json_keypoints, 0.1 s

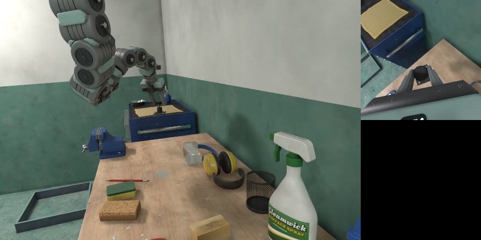R 503 422 234, 36 35 -87, 70 -71 0, 41. Base. Camera 13 -735 434, 45 86 -23, 88 -48 -7
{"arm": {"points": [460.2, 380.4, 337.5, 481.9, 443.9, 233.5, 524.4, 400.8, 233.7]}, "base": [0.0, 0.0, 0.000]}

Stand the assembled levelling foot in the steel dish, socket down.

{"arm": {"points": [460.3, 379.4, 337.4, 485.6, 439.0, 233.4, 520.5, 403.7, 233.5]}, "base": [8.3, 26.4, 0.027]}
